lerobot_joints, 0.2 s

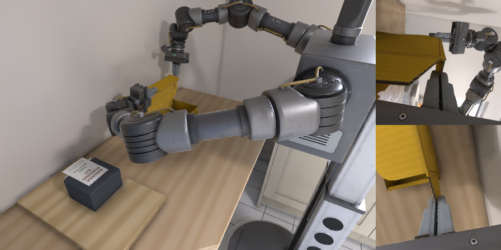R joints 109 4 -132 49 -60 51 -127, 676 -139 1080, -6 22 -97, 100 1 -6, 2. L joints 77 35 -100 71 15 53 -13, 639 88 1105, 1 -100 0, -9 0 100, 2. Torso joints 794. Base. Camera 100 785 1517, 40 -73 -55, -87 -49 3
{"right_j1.pos": 108.6, "right_j2.pos": 4.1, "right_j3.pos": -131.8, "right_j4.pos": 49.0, "right_j5.pos": -59.7, "right_j6.pos": 50.9, "right_j7.pos": -127.2, "right_grip.pos": 2, "left_j1.pos": 76.6, "left_j2.pos": 35.0, "left_j3.pos": -100.5, "left_j4.pos": 71.5, "left_j5.pos": 14.6, "left_j6.pos": 52.7, "left_j7.pos": -12.9, "left_grip.pos": 2, "t1.pos": 794.0, "forward.pos": 0.0, "left.pos": 0.0, "turn_left.pos": 0.0}

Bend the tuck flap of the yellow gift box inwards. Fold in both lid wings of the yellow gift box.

{"right_j1.pos": 108.4, "right_j2.pos": 3.8, "right_j3.pos": -132.2, "right_j4.pos": 48.6, "right_j5.pos": -59.7, "right_j6.pos": 51.6, "right_j7.pos": -127.3, "right_grip.pos": 0, "left_j1.pos": 76.5, "left_j2.pos": 35.5, "left_j3.pos": -98.8, "left_j4.pos": 72.6, "left_j5.pos": 12.0, "left_j6.pos": 51.7, "left_j7.pos": -7.5, "left_grip.pos": 13, "t1.pos": 794.1, "forward.pos": -0.1, "left.pos": 0.0, "turn_left.pos": 0.0}
